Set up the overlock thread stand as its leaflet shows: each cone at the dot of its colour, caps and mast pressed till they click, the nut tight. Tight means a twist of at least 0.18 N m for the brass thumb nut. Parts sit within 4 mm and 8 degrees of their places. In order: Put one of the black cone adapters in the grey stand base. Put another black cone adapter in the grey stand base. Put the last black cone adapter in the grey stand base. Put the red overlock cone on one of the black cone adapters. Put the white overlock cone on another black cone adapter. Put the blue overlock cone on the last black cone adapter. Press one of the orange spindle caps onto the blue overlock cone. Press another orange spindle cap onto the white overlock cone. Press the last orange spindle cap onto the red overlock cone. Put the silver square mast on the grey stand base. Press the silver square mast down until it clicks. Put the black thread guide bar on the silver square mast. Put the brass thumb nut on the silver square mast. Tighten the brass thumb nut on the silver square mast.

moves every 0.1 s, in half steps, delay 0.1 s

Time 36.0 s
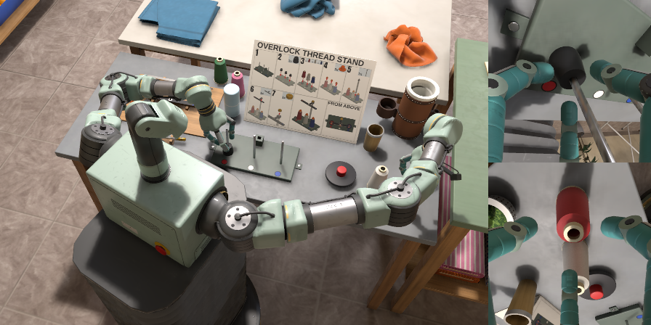C554 R627796450500600500403500478065t500459646i535520647m465520647e585733393 L479813503533594488570484569044t500531647i524486646m472483647e392773523

L495376503500502500500i503499500
L477394516502506503500
L456422536504510507500
L432466558509514511500
L415500573510518513500
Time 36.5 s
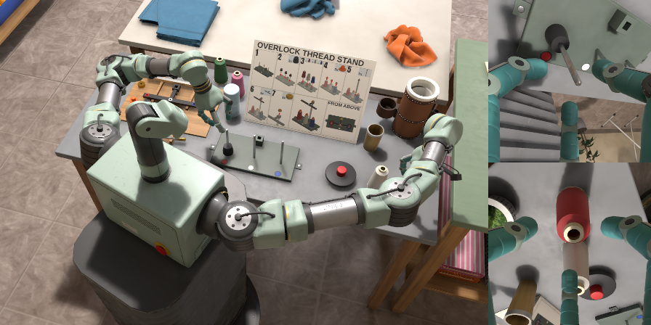C554 R627796450500600500403500478065t500459646i535520647m465520647e585732393 L476792507530595489573484566048t500532647i528484646m472484647e393758527

L406524580511520514500
L405530583511522514500
L405532583512522516500
L404532581512522516500
L404532581510522517500
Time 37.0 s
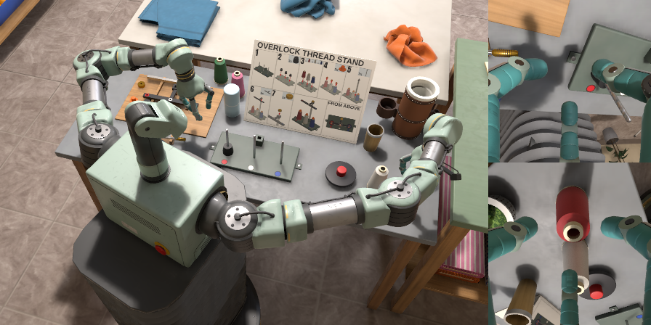C554 R627795450500600500403500478065t500459646i535520647m465520647e585732393 L456797524519598493584488553048t500532647i528484646m472484647e377751525

L404530581509522515500
L404530581509522515500
L404532581509522515500
L410532578508520516500
L417534571507520515500
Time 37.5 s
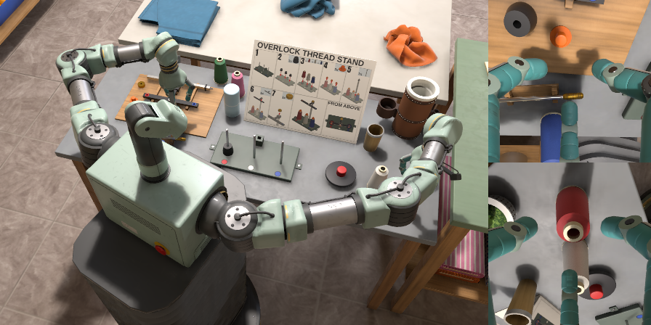C554 R627795450500600500403500478065t500459646i535520647m465520647e585733393 L436804542507600497592495539048t500532647i528484646m472484647e366748521

L438536552505514511500
L460536531504510507500
L482526513
L493512504
hold
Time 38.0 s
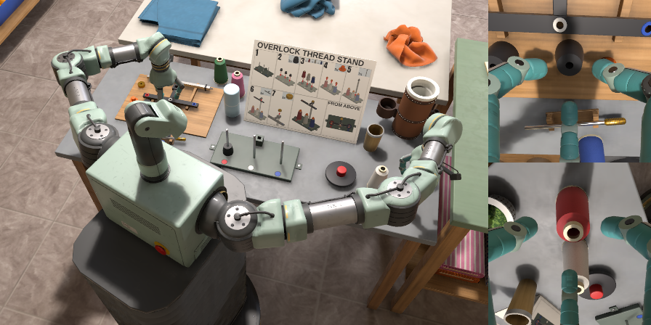C554 R627795450500600500403500478065t500459646i535520647m465520647e585733393 L426811551500600499595500530048t500532647i528484646m472484647e362748520

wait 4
L501498497
hold
hold
hold
L499510498t500496500i497501500m503502500
L499522498t500497499i497501499m504502499
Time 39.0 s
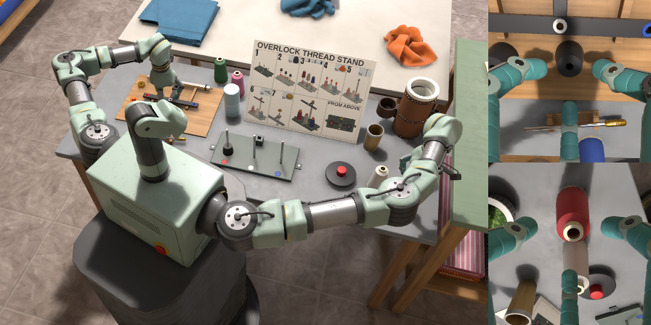C554 R627795450500600500403500478065t500459646i535520647m465520647e585733393 L426812551500600500595500530048t500532647i528484646m472484647e362748520

L499536498t500493498i491505497m509505497
L499540498t500499500i499501500m502501500
L499538498t500495499i495503499m506504498
L499532498t500503501i503498502m498499501
L499520498t500502501i502499501m497499501
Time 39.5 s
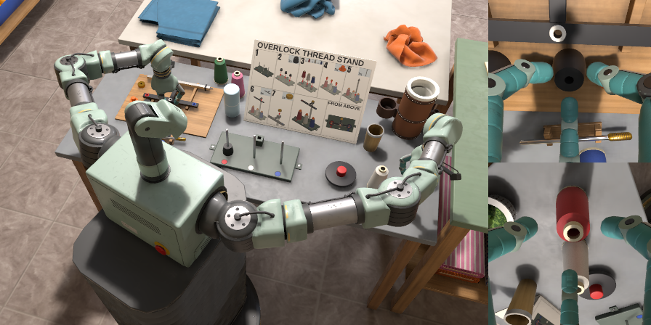C554 R627795450500600500403500478065t500459646i535520647m465520647e585733393 L426819551500600499595500530034t500525645i522488645m479488645e363751520

hold
Lm498499501
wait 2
Lt500495500i497502500m504502500
hold
Lt500495500i496502500m504502500
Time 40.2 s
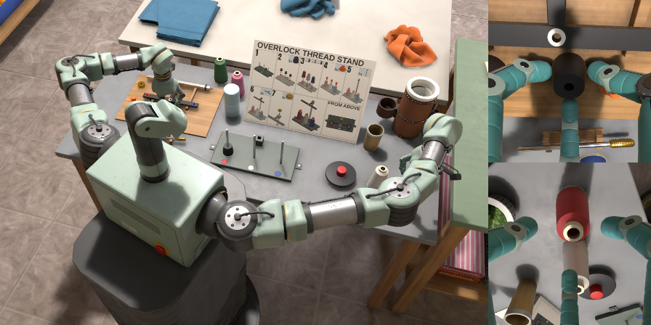C554 R627795450500600500403500478065t500459646i535520647m465520647e585733393 L426821551500600500595500530036t500526647i523487646m477487647e363753519

Lt500495500i496502500m504502500
Lt500495500m504502500
Lt500495500i496502500m504503500
Lt500499500i500500501m501501500
Lt500492496i490506495m510506495
Lt500484492i480512489m520511488
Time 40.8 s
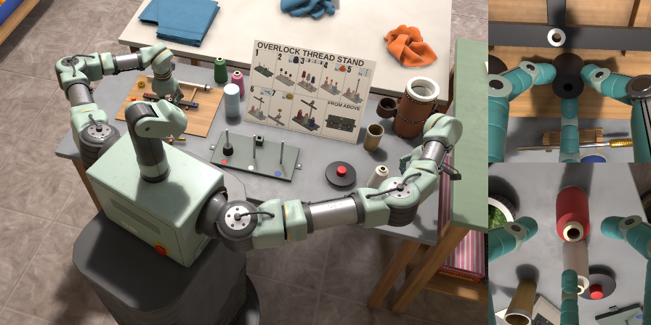C554 R627795450500600500403500478065t500459646i535520647m465520647e585733393 L426821551500600500595500530027t500520647i520488647m481489647e363753519

Lt500479488i474516482m526515482
L501488497t500480489i474515483m525514483
L504468495m524514485
L524448485t500481490m524513485
L550436467
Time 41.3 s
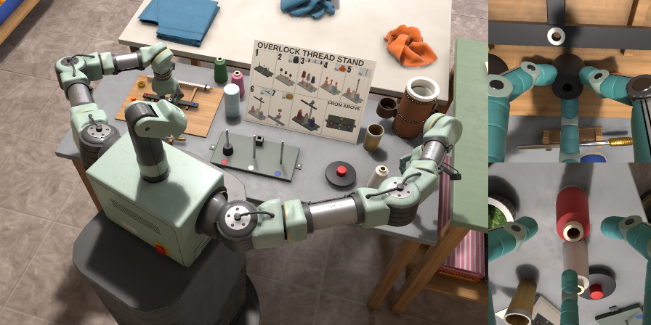C554 R627795450500600500403500478065t500459646i535520647m465520647e585733393 L426820551500600500595500530023t500518646i518489646m484491645e363752519

L582436450
L602444436
L613450431
L615454428
L615456428
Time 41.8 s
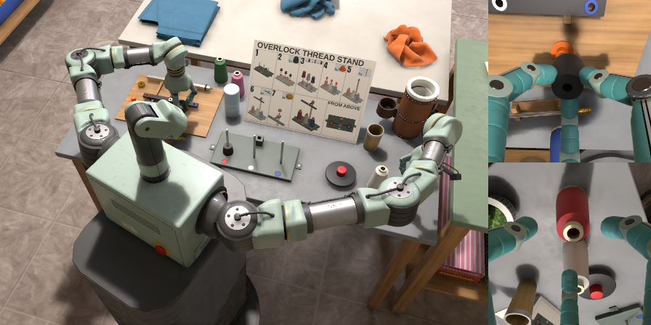C554 R627795450500600500403500478065t500459646i535520647m465520647e585733393 L442808541500600500595500530023t500518646i518489646m484491645e373748524

L615456428
L615456428
L615454428500500500500e625490513
L615456428e630492505
L613456429
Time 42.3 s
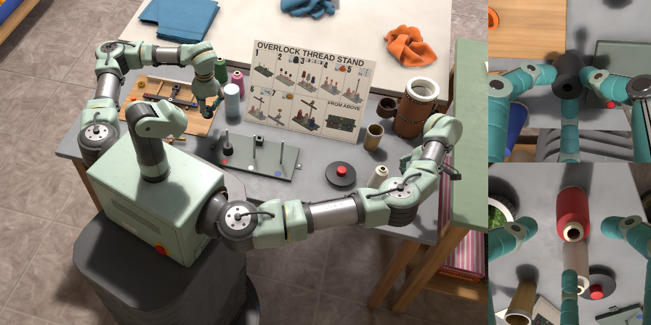C554 R627795450500600500403500478065t500459646i535520647m465520647e585732393 L467799526500600500595500530023t500518646i518489646m484491645e397746529

L613456429
L613456429
L613456429
L613456429
L613462429i475516483m524512485
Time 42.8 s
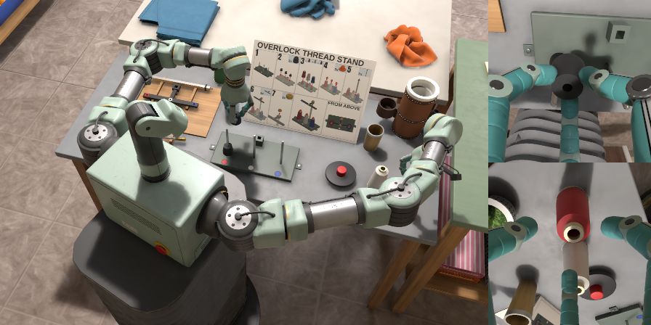C554 R627796450500600500403500478065t500459646i535520647m465520647e585732393 L492790511499600500595501531023t500518646i518489646m484491645e424741527

L615470428
L615482428e627492439
L613492429
L598500438
L578502451
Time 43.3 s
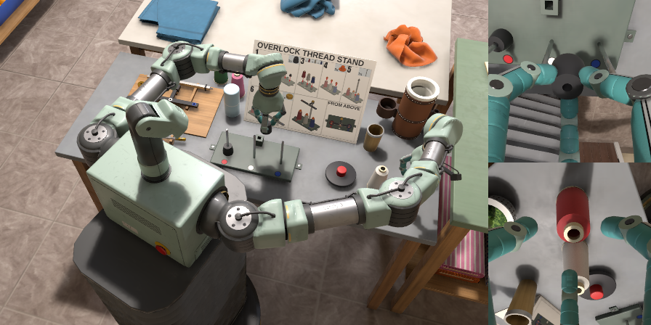C554 R627796450500600500403500478065t500459646i535520647m465520647e585732393 L517785496499600500595501531023t500518646i519490646m484490645e451737516

L549502468
hold
hold
L497498499
hold
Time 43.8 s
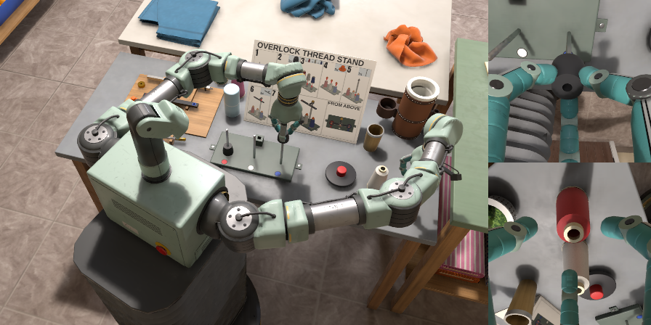C554 R627795450500600500403500478065t500459646i535520647m465520647e585732393 L528786489499600500595501531023t500518646i519490646m484490645e461737509

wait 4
L496498500
Li474515482m524511486
hold
hold
hold
L496502498503500501500
L499506498
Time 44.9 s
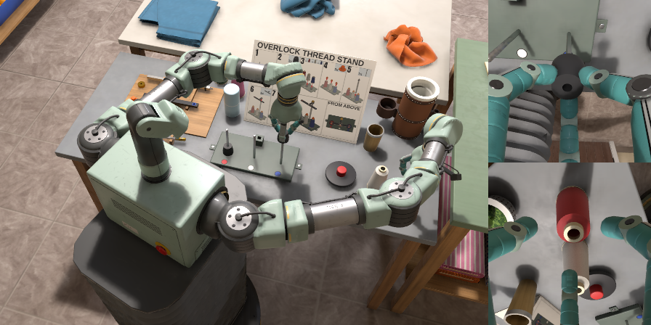C554 R627796450500600500403500478065t500459646i535520647m465520647e585732393 L528786489500600500595500531023t500518646i518489646m484490645e461737509

L499510498504500502500
L499512498504500502500
L497512499
L496512498
L496512498
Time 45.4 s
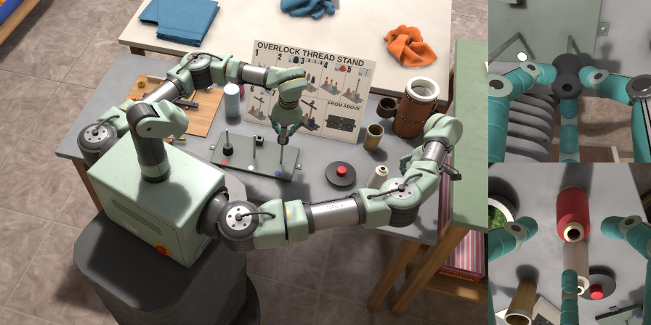C554 R627796450500600500403500478065t500459646i535520647m465520647e585732393 L528788489498600502595501531023t500518646i518489646m484490645e462738508

L496512498
L497508499
hold
hold
hold
L497516499
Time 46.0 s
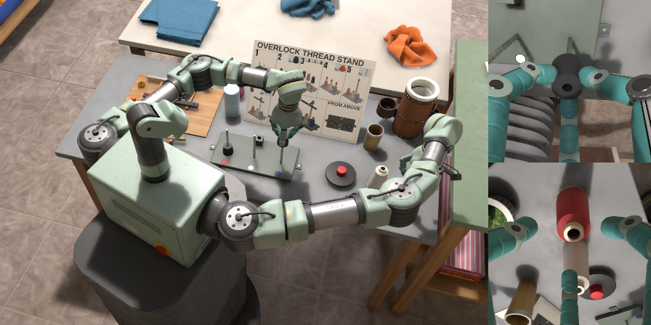C554 R627796450500600500403500478065t500459646i535520647m465520647e585732393 L528791489498600502595501531023t500518646i518489646m484490645e462739508

L497536499
L497566499
L497584499
L497596499e498576492
L495596499
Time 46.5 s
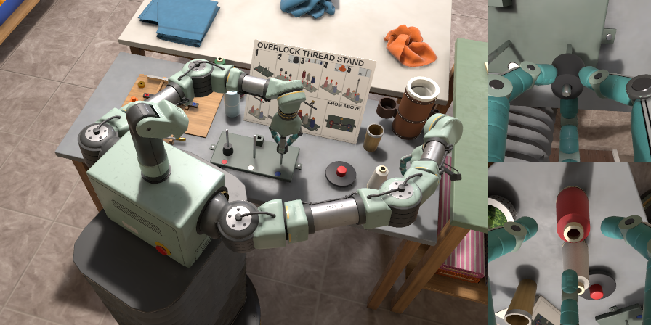C554 R627796450500600500403500478065t500459646i535520647m465520647e585732393 L528802489498600502595501530023t500518646i518489646m484490645e462745508

L496582500
L497564499
L497544499
L496530498
L497516499
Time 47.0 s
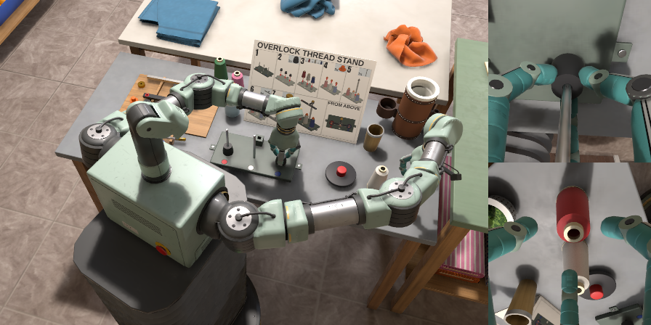C554 R627796450500600500403500478065t500459646i535520647m465520647e585732393 L528818489498600502595501531023t500518646i518489646m484490645e461758507

hold
hold
hold
Lt501486494i479511488m518509491
L497498499t500495498i492504497m507503498
Lt500501500i501500500m499500500
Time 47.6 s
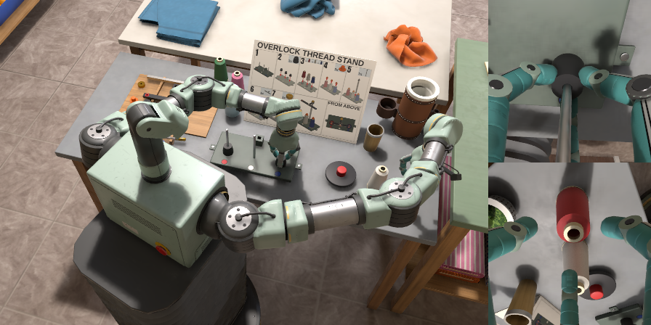C554 R627795450500600500403500478065t500459646i535520647m465520647e585732393 L528819489498600502595501531023t500518646i519489646m484490646e461759506

L497496499t500502500i502499500m499499500
L497480499t500503500i502499500m497499500
L497456499t500504500i503498500m497498500
L497420499t500510500i508496500m491495500
L496392498t500509500i506497500
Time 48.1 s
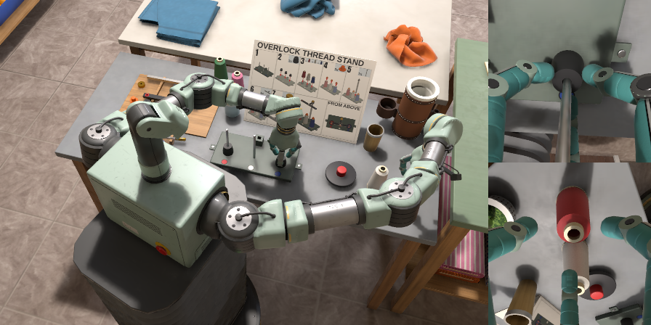C554 R627796450500600500403500478065t500459646i535520647m465520647e585732393 L528816489498600502595501531032t500523646i522487646m480488646e461758507

L495372499t500507500e509418506
L486370504i501499500e501416509
L454398521e468440529
L420434542
L390470558
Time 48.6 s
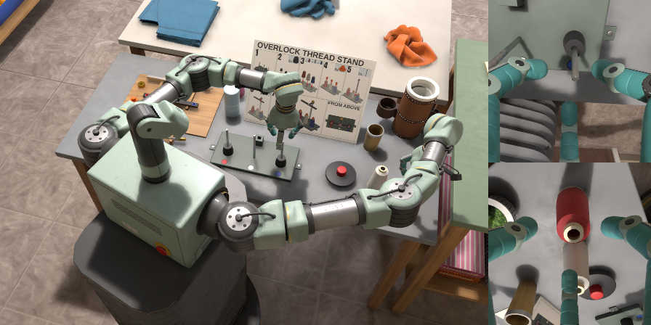C554 R627795450500600500403500478065t500459646i535520647m465520647e585732393 L525792491499600503595500530047t500531646i527484646m473484646e460742510

L377488563
L373494565
Re499504510 L374496562497500499500e380508552
L377498563e379510543
L377502563e376510535
